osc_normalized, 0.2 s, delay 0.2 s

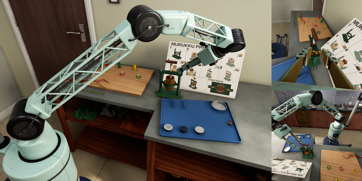R 688 -585 220, 26 68 -68, 93 -36 0, 45. Base. Camera -412 -680 806, 77 29 -57, 33 -94 -3

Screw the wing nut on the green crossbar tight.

[-0.001, -0.004, 0.002, 0.000, 0.000, 0.000, 0.49, 0.000, 0.000, 0.000]
